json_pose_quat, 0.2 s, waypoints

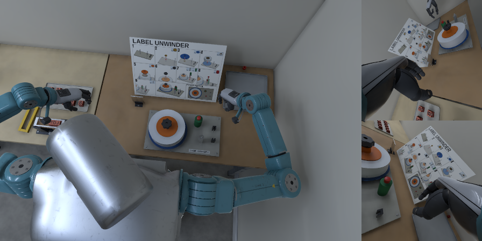R 440 -342 140, -4 5 -100, 78 63 0, 15, tips 14 26 124, 16 68 126, 6 44 74. L 356 257 203, 0 0 -100, -67 75 0, 43, tips 15 -18 124, 21 -76 126, 4 -75 126. Base. Camera 34 -185 1077, 32 3 -95, 10 -100 0
{"right": {"position": [0.440, -0.342, 0.140], "rotation": [0.028, -0.432, -0.901, -0.013], "gripper": 0.015, "thumb": [0.014, 0.026, 0.124], "index": [0.016, 0.068, 0.126], "middle": [0.006, 0.044, 0.074]}, "left": {"position": [0.356, 0.257, 0.203], "rotation": [0.002, -0.357, 0.934, 0.001], "gripper": 0.043, "thumb": [0.015, -0.018, 0.124], "index": [0.021, -0.076, 0.126], "middle": [0.004, -0.075, 0.126]}, "base": [0.000, 0.000, 0.000]}

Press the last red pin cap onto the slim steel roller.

{"right": {"position": [0.457, -0.364, 0.141], "rotation": [0.050, -0.497, -0.866, -0.027], "gripper": 0.019, "thumb": [0.015, 0.024, 0.124], "index": [0.016, 0.070, 0.126], "middle": [0.006, 0.044, 0.075]}, "left": {"gripper": 0.042, "index": [0.021, -0.075, 0.126], "middle": [0.004, -0.076, 0.126]}}
